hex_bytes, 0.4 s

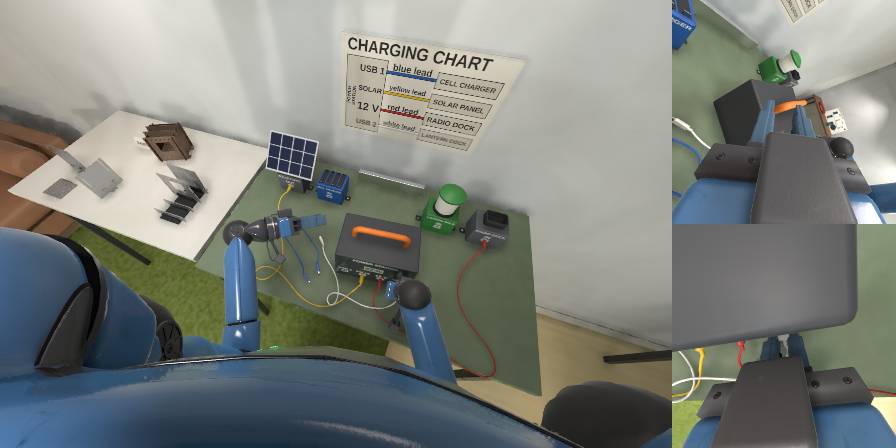R 198 789 243, 8 94 32, 97 0 -24, 15. L -47 603 399, 92 20 34, 36 -74 -57, 28. Base. Camera 830, 0 84 54, 100 0 0

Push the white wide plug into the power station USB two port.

809800803800800800FFF800800800800800800B3C800800800
